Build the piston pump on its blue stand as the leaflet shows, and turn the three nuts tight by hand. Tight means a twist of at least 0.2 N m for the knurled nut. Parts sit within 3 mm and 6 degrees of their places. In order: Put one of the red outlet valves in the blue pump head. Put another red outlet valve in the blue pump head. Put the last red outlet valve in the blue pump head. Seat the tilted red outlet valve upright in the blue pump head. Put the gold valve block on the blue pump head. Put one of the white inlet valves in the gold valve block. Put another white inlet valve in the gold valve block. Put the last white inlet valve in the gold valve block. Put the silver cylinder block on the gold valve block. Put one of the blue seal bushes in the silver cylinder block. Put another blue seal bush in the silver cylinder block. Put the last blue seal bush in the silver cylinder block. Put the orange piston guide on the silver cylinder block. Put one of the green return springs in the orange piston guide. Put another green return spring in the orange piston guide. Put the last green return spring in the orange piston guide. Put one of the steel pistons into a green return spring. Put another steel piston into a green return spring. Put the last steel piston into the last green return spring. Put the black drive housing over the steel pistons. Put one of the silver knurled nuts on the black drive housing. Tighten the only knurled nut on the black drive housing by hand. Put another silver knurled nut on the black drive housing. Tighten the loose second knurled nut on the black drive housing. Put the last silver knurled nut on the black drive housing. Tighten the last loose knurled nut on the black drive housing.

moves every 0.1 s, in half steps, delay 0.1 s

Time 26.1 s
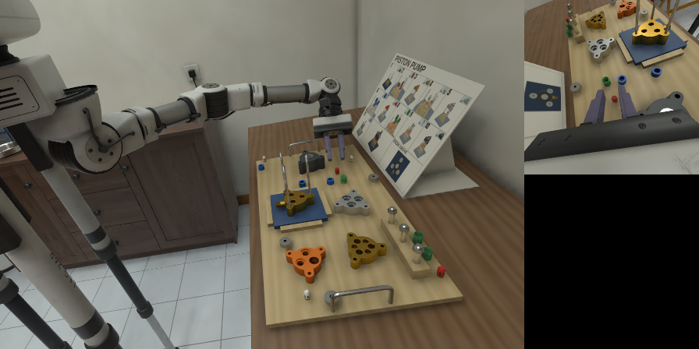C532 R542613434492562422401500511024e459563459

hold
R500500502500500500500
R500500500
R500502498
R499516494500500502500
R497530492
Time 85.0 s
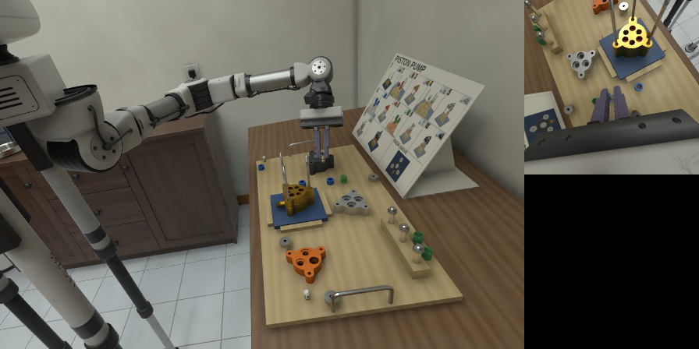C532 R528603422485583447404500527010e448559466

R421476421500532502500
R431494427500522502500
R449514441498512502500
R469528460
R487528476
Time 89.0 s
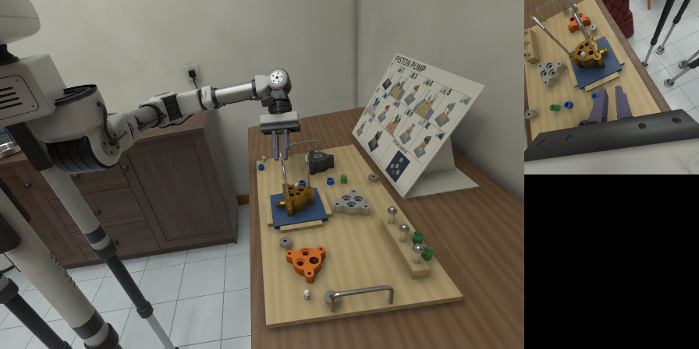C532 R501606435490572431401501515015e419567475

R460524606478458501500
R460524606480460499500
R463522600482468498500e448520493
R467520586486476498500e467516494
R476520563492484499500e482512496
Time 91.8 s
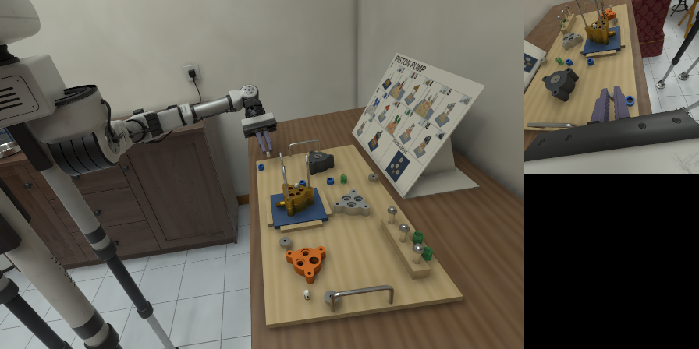C532 R494610456515556418402500481010e398578473

R542450394500520500500e550478506
R544450395498522500500e562480504
R544452395498520500500e566478502
R542454392500520500500e571480499
R538464390500518498500e569486495
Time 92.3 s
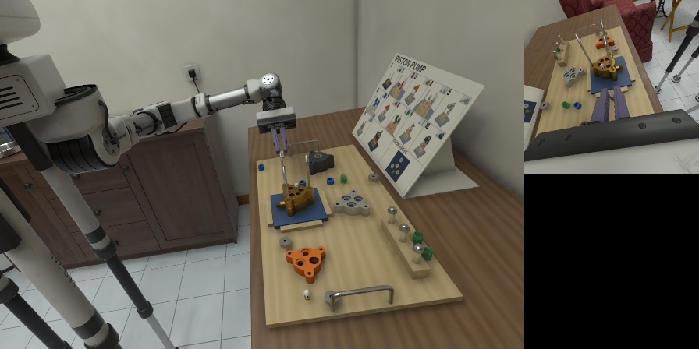C532 R505597429500556417400499499010e412573475

R533480387498514498500
R520510394498508500500
R508536404
R502544426
R499540445
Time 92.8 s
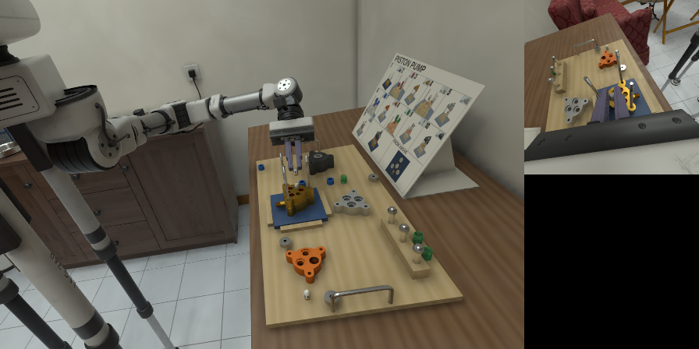C532 R511598401493556417400500509010e426574472

R498528469
R498520484
R501510496
hold
hold
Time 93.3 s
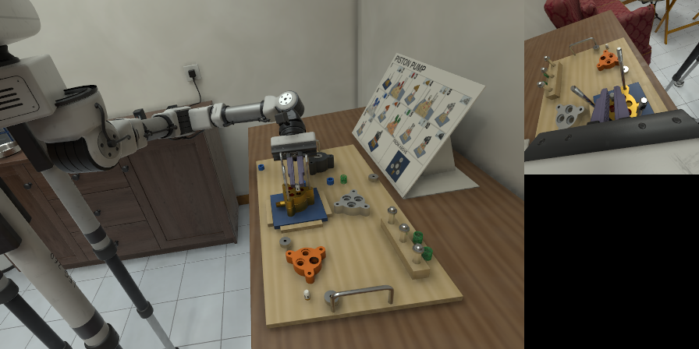C532 R510604395493555417400500508010e427578471

R500500500
hold
R498506500
R498510500
R498512500
R500510500500500502500
R500510500
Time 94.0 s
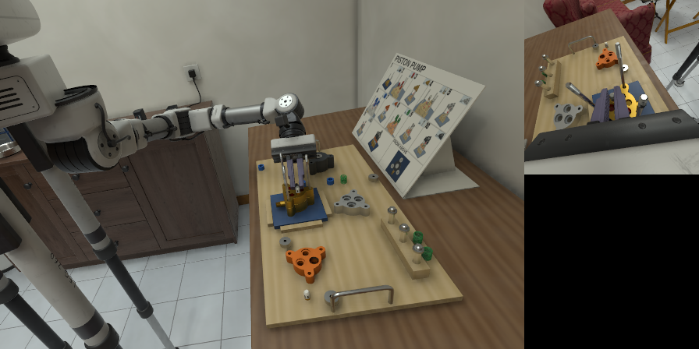C532 R510606395493555417400500508010e427579471

R500512500
R500510500
R500508500
hold
hold
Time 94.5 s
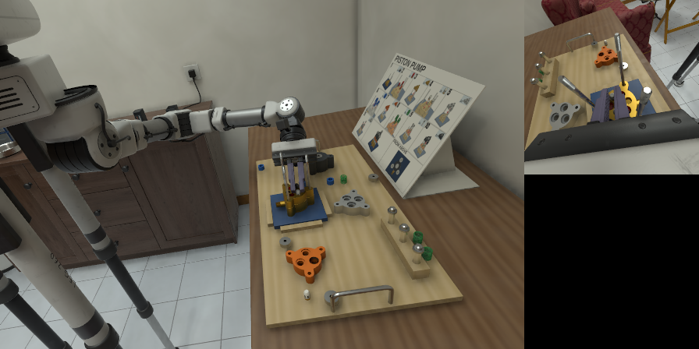C532 R510608395493555417400499508010e427580470

R500502502500500500505
hold
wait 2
R500498500
R500490502
R499480504
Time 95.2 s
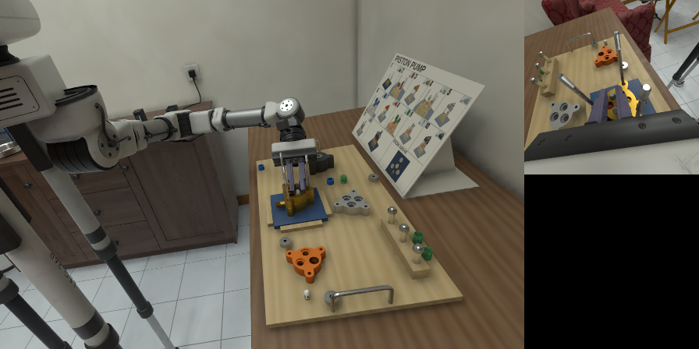C532 R510608395493555417400499508015e427580470

R499464508
R499448508
R499422504e503454510
R499400492
R497406457500494500500
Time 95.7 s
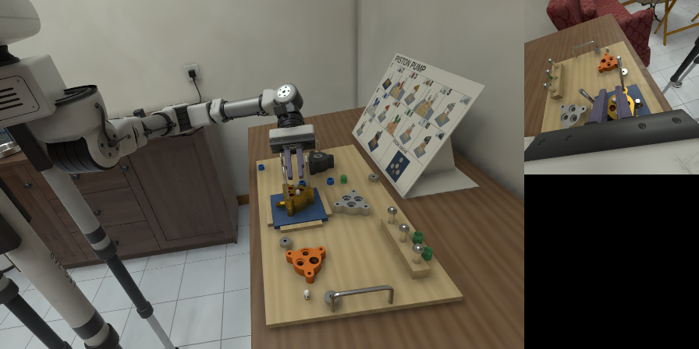C532 R510597397493555417400499508015e427574472

R494430423500488500500
R493470394500484500500
R493502380500480500508
R494518376498478500500
R494520376498476500500
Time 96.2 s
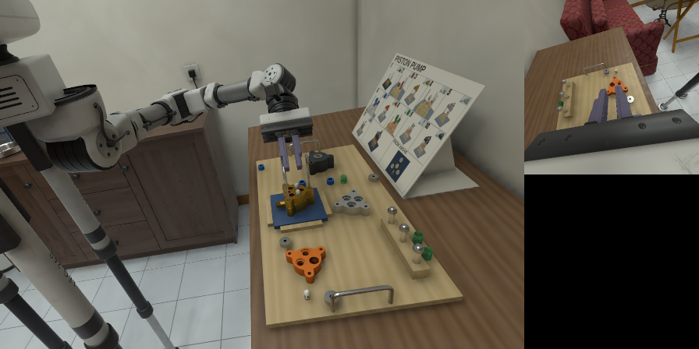C532 R509583376502556417400499497015e431565472

R494522376498474500500
R494524378500472498500e559422481
R494530390500474498500e566400472
R496536405500478500500
R497548427498482500500e572392445
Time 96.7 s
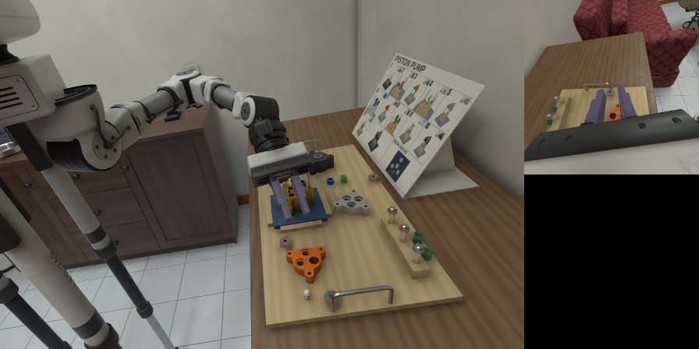C532 R507589345521556420403500475023e444550468

R498562455498486500500e553460461
R497574477498488500500e530558490
R500578488500488500500e513612506
R503578494500488498500
R502568498
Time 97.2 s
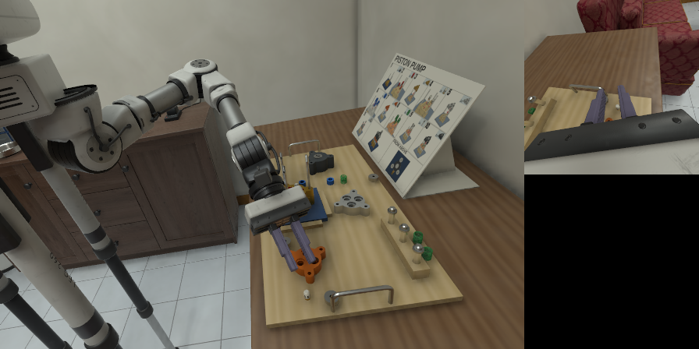C532 R507605334531555423407500463023e456550461

R500548500500496500500e494560497
R500528502e498522498
hold
hold
hold
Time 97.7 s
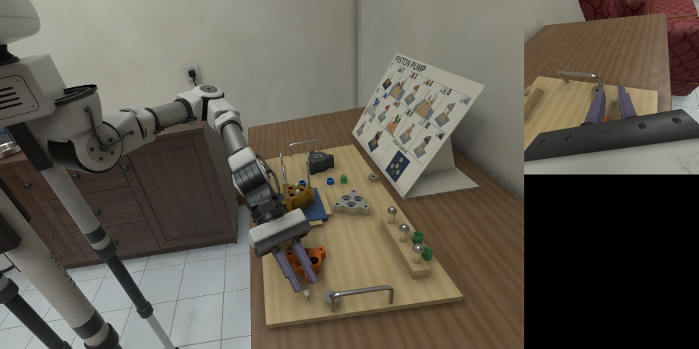C532 R507616333534555424409500459023e455564461

R502510500
R502520500502500500500
R502522500
R500516500500500500486
R500508500
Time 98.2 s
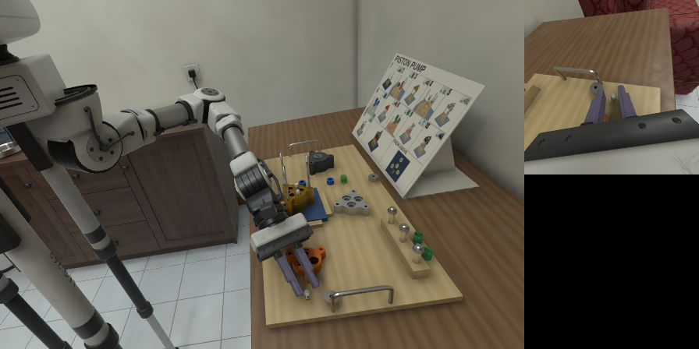C532 R507620333534556424409500459023e455566461

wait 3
R500500500500500500497
hold
hold
R500498500
R500482500
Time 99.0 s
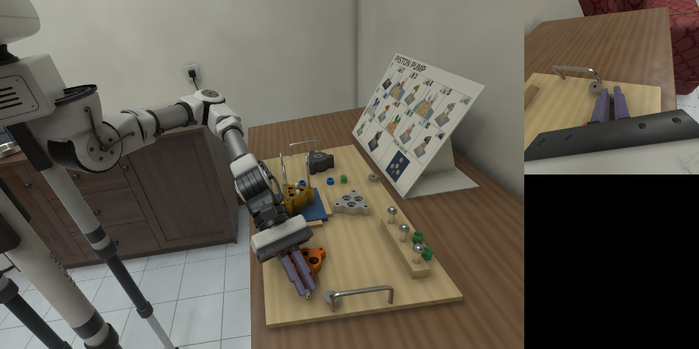C532 R507620333534556424409500459010e455568461

R500462500500502500500
R498438500500510500500
R494424499500520500500
R496430501500522500500e512354483
R501444506500518500500e493434495
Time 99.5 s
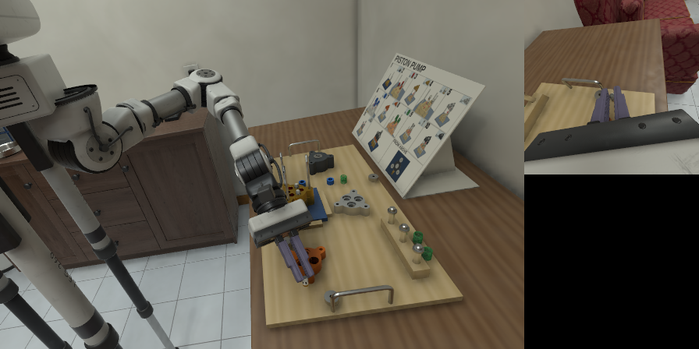C532 R506609333528556422406500466010e458547460

R499454506500516500500e482508514
R497454506500518500500e481544520
R495454509500520500500
R496456548500534500500
R498460593500548500500
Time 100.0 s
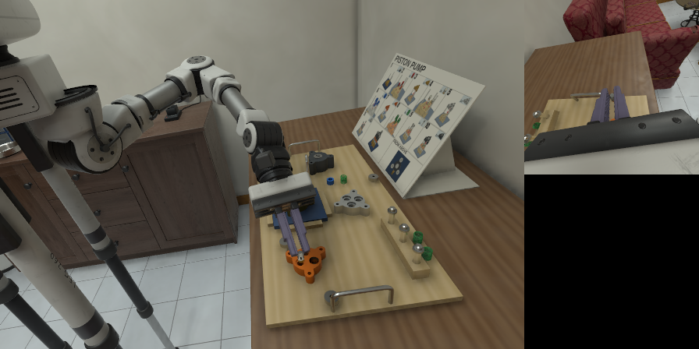C532 R506595335515556419402500482010e454546462

R497460621498558502500
R494460626498564500500
R494462626500566500500
R494462626502564502500e524484489
R496462628502560502500e532458486
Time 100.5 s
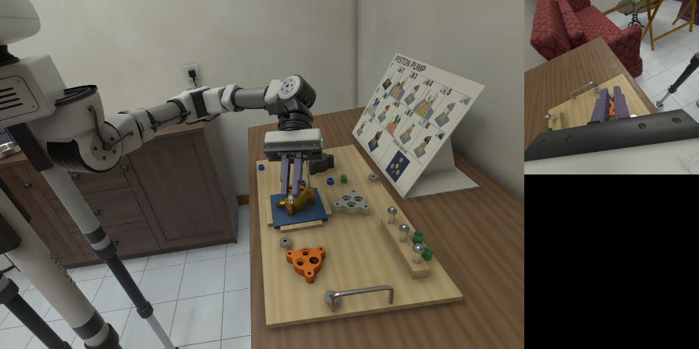C532 R505584364475556421405501531010e448564466

R498464629502558500500e530458486
R500482623502552500500e530470484
R500506607502544502500e526460487
R501546569502532502500
R500580528504520501500
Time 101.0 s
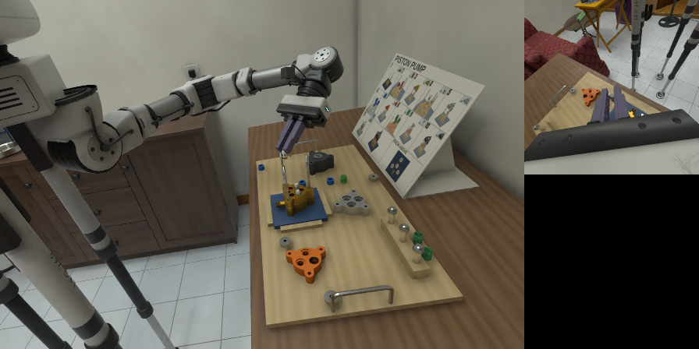C532 R504578396441555441430501571010e454556463

R499596506504510501500
R500584502
R498566502e508442499
R498550500e504432501
R498532502
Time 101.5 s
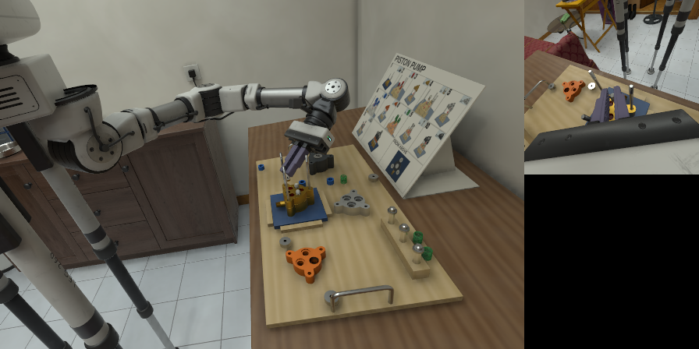C532 R504598399435555447437500578010e457558461

R496524498
R498512500
hold
hold
hold
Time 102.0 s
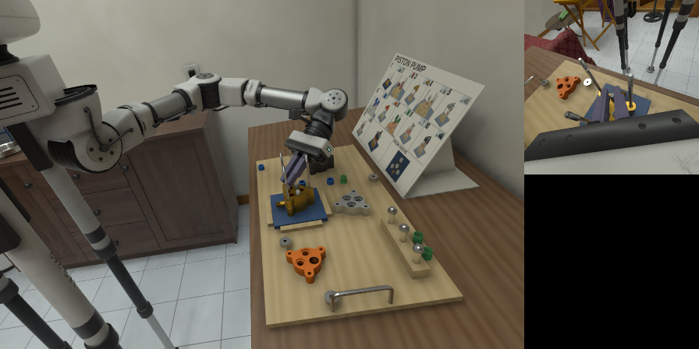C532 R503603399435556448437500578010e457556461

R498504500
R496508498
R496508498
R498506500
R500508500
R500510500
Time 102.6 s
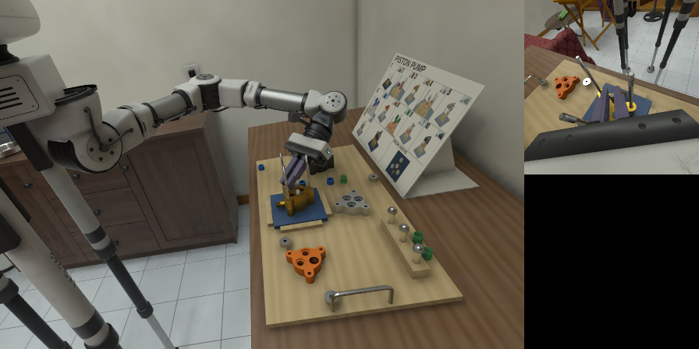C532 R503605399435556448437500577010e456556461

R500512500
R500514500
R500510500
R500506500
R500504500
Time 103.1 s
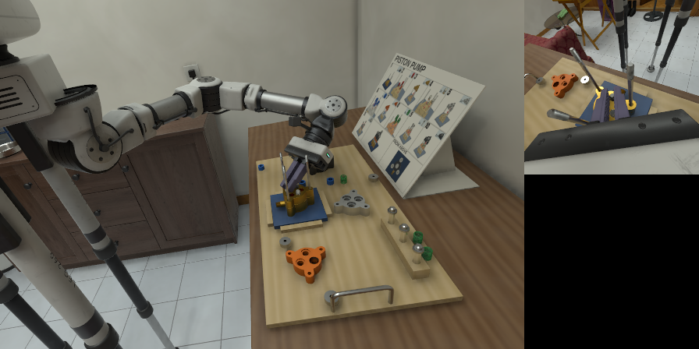C532 R503607399435556448437500578010e457558461

hold
hold
R500502500
R500500498500500500505
hold
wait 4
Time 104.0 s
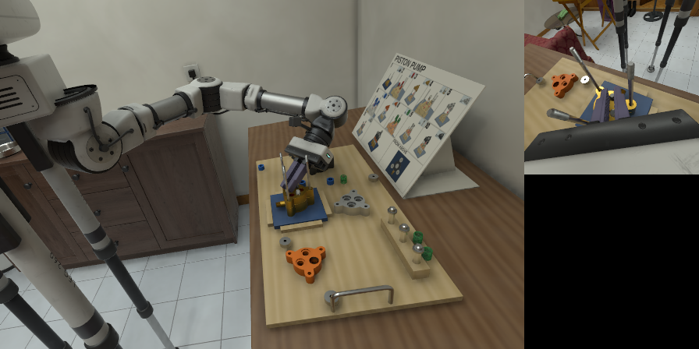C532 R503607399435555448437500578010e457558461

hold
hold
R500498500
R502492502
R505480505
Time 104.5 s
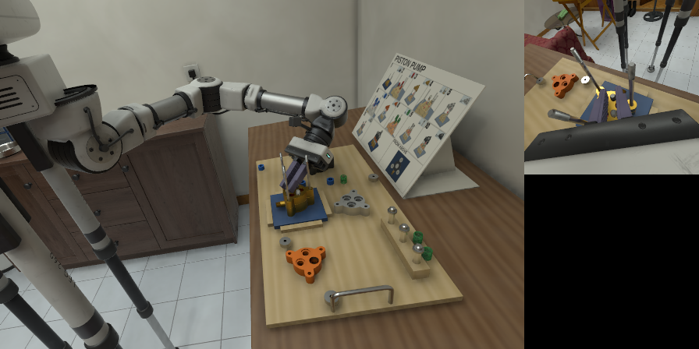C532 R503607398435555448437500578015e457558461

R515468512
R527456522
R553448541502494498500
R574440552505486495500e527442477
R575434530516468486500e503414490
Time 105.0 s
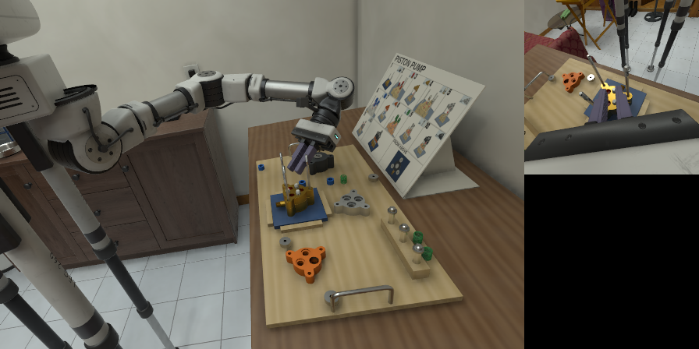C532 R511597405437556446435500576015e459554459

R566428492525450477500e471402508
R563446464531440476500e462422513
R567472452535436480540e473436505
R571490451536436485540e483434492
R569496452538436487540e495428479
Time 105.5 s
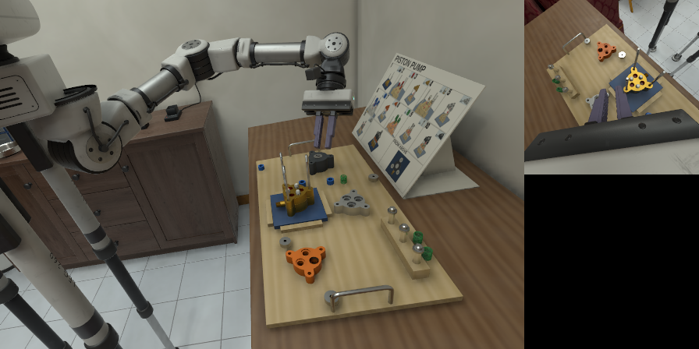C532 R529584400476579443408499538015e456534459

R562510458539436491540e507450475
R555530463539436497540e521478475
R542554475538436501533e527498477
R526570489540436505500e531508478
R510584501539436509500e536504470
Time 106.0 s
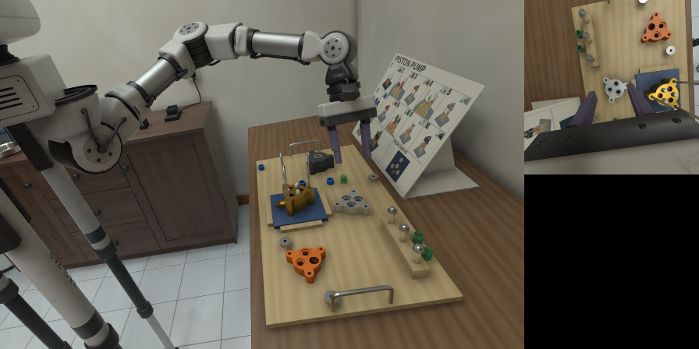C532 R543591391504595470402499482056e460524452

R501590506535438513500e543514467
R499588508530446514500e543520467
R497582508523458513500e541522467
R498562504515474508500
R498540502508488503500
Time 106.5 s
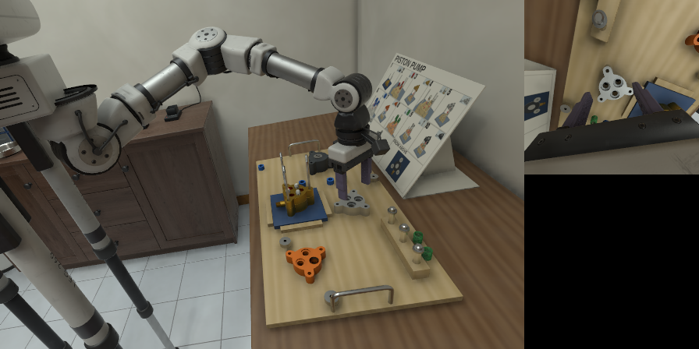C532 R544613393501600498421500439072e470528444

R498518500502496502500
hold
R500502500
hold
R500502500
R500512500
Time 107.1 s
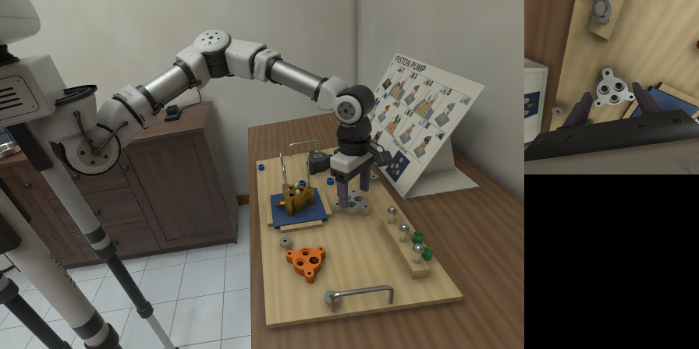C532 R543617392500600500423500436072e472530442

R500524500500500498500
R502526500
R500520500500502500476
R500510500
R500504500500500500500
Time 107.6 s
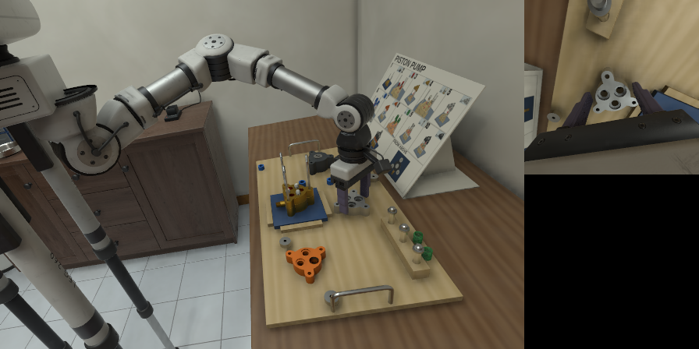C532 R543622393500600500422500437072e473532442

hold
hold
hold
R500496500
R500474500500496500500
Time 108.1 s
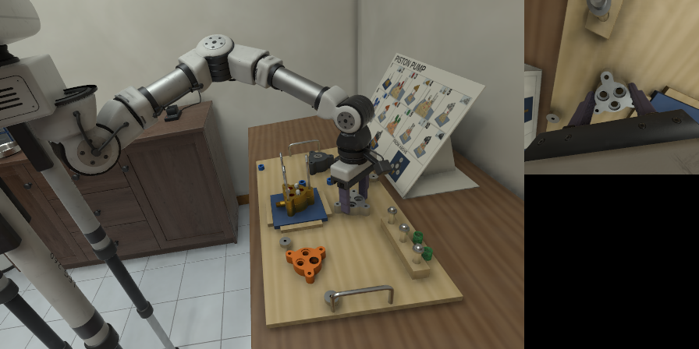C532 R543622393500600500423500437059e473533442

R500444500500490500500
R500408500500474500500e484458502
R500382500500456500500e479464507
R500368500500442500500e481476510
R494370501500432500500e484490512
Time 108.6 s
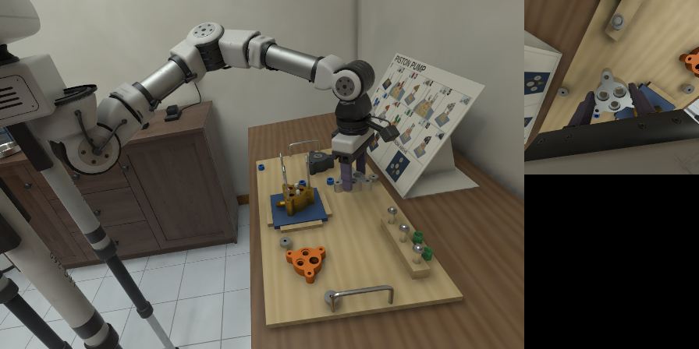C532 R543601393501600500439500420059e470525443

R469384508500428500500e472494527
R439406516500432500500e456494541
R420444524500444502500e445498549
R414478523500456502500e437494548
R431500517500472502500
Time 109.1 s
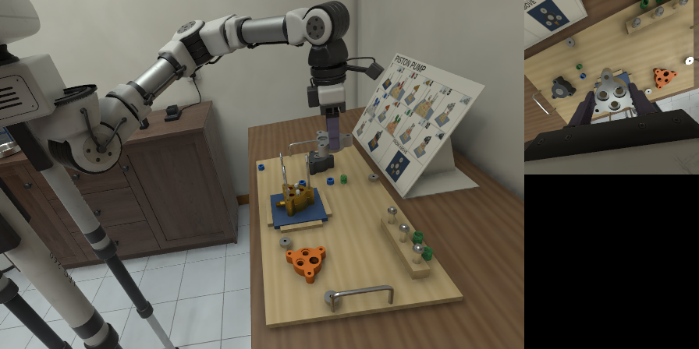C532 R531578396501600500492500400059e460523452

R452504512500484502500
R475508507
R490510503500498500500
R498508500
hold
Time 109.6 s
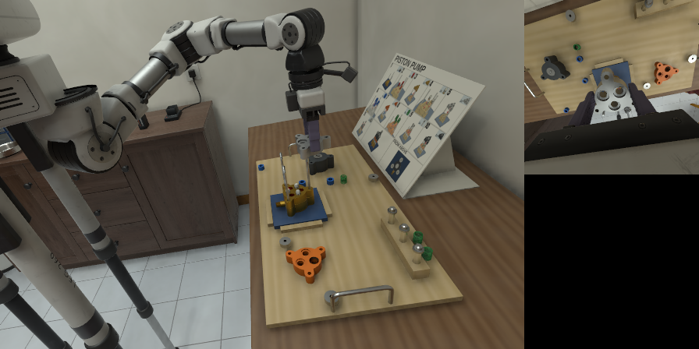C532 R522579399501600500503500400059e452522457

R500500500
hold
R496500499
R482502500
R467504502500500502500
R457504505
R453504504
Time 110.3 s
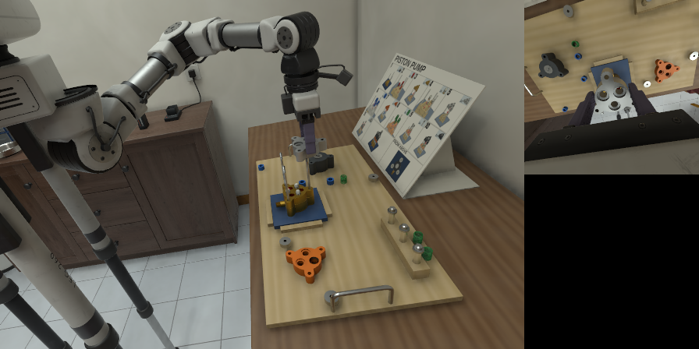C532 R519580399500600500503500400059e449522459

R459506503
R469508502500498502500
R484510500
R494510499
R500508500
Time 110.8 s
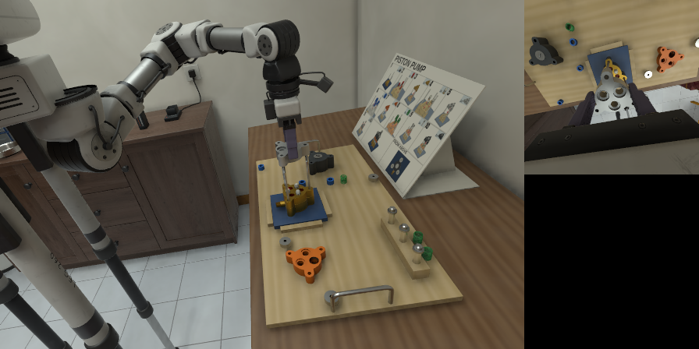C532 R510582400499600500504500400059e443522462

R500508500
hold
hold
hold
R498516500
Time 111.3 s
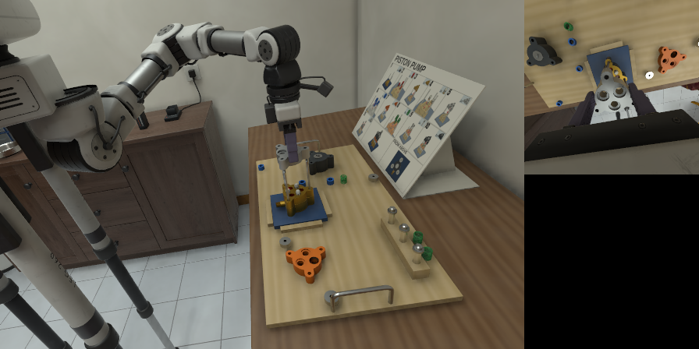C532 R510584400500600500504500400059e444523462

R498536500
R498554500
R498562500
R496568499
R496562499
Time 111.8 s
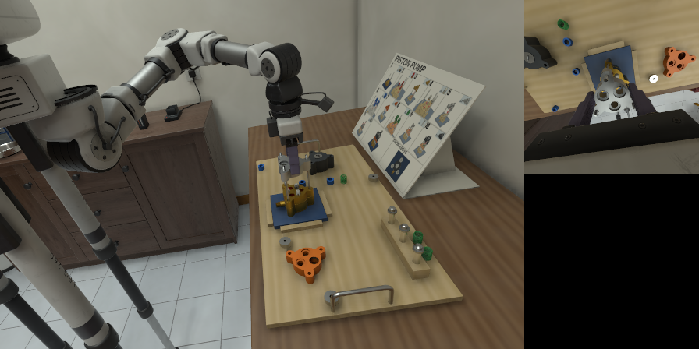C532 R510594400500600500504500400059e445527463

R496548499
R498536500
R498526500
R498520500
hold
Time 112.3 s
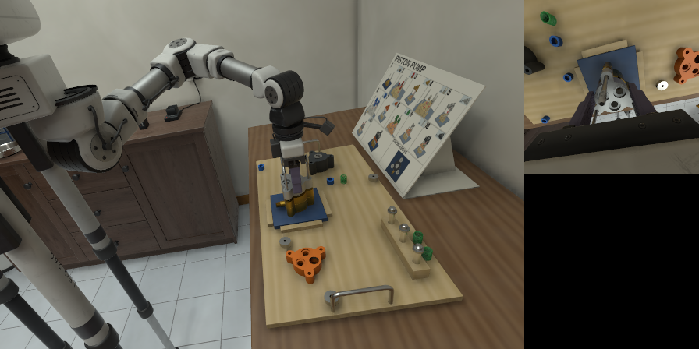C532 R510606400500600500504500400059e447532464

R498504500
hold
hold
R500498500500500500500
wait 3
R500500500500500500510
R500500500500500500507
hold
hold
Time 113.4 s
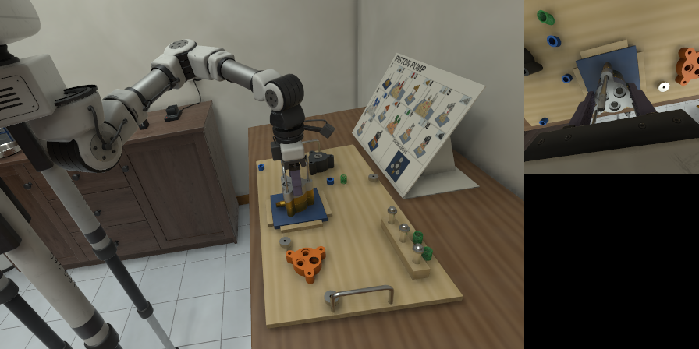C532 R510607400500600500503500400060e447533464

hold
hold
R500490500
R500466500
R502436502
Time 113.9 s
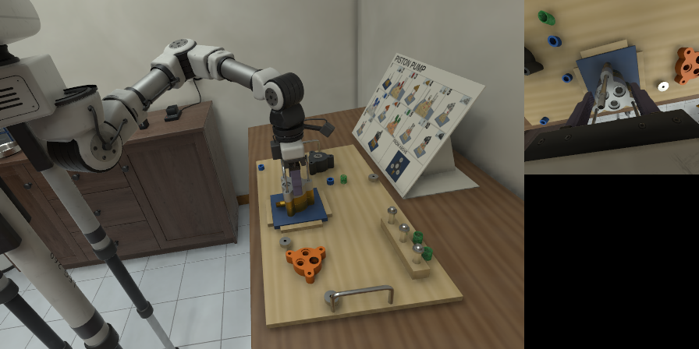C532 R510605400500600500504500400066e447532464

R502404502
R513392512
R540410537500498502500
R566450563
R582496581500498500500
